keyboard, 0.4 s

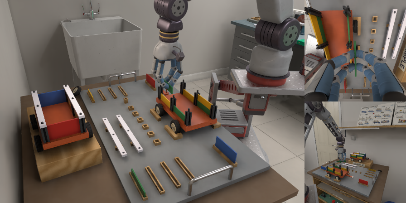R 50 368 801, -2 100 5, -91 1 -42, 0, tips 18 -6 145, 18 7 146, -18 7 146, -18 -6 146. Base. Camera 546, 0 48 87, 100 -1 0

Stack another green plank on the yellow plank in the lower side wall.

> d3 f19 w25
